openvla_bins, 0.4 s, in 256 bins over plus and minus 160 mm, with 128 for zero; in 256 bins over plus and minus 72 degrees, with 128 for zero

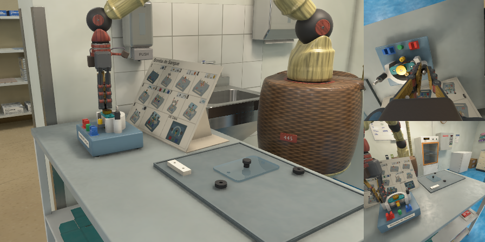R -271 -65 1195, 0 96 28, -35 -26 90, 15. Camera 401, 0 -96 -28

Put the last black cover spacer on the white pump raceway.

128 128 128 128 128 128 57
